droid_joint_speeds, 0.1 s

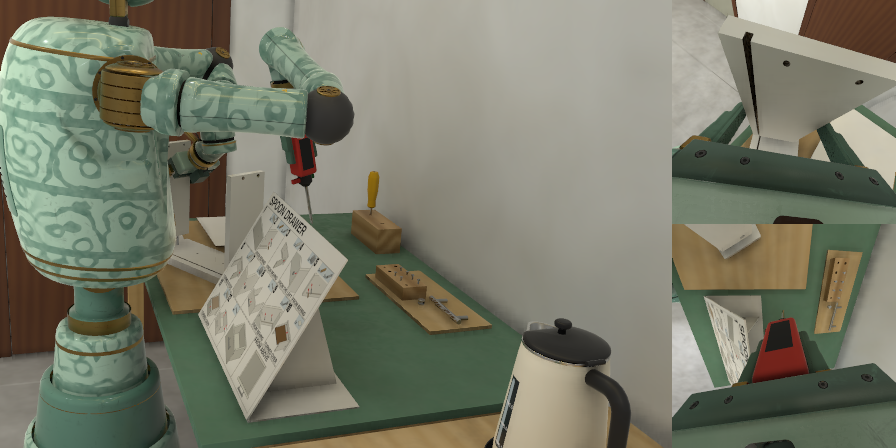R joints 91 25 -72 120 135 -140 -140, 393 -80 344, 23 -4 -97, 94 25 21, 42. L joints 97 37 -129 136 143 -130 86, 198 301 199, -37 69 -63, 88 48 1, 99. Torso joints 395. Base. Camera -81 -1507 644, 35 89 -28, 94 -35 7

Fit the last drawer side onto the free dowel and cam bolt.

[0.00, 0.01, 0.01, 0.01, 0.00, 0.00, 0.00, 0.71, 0.01, -0.01, 0.00, 0.00, 0.01, 0.01, 0.01, 0.19, -0.001, 0.000, 0.000, 0.00]
